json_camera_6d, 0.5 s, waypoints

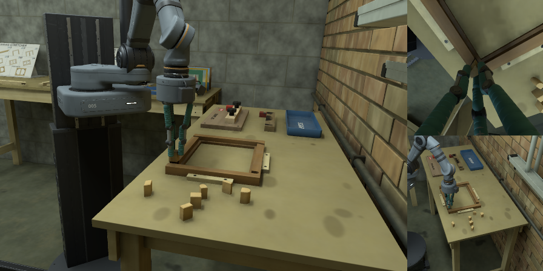R -78 40 854, -5 96 29, 100 5 -2, 18. Base. Camera 1208, 4 -96 -29
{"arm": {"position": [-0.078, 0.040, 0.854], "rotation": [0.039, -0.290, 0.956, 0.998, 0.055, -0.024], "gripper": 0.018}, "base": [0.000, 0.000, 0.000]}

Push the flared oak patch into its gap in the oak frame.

{"arm": {"position": [-0.079, 0.049, 0.857], "rotation": [0.038, -0.290, 0.956, 0.998, 0.054, -0.024], "gripper": 0.000}, "base": [0.000, 0.000, 0.000]}
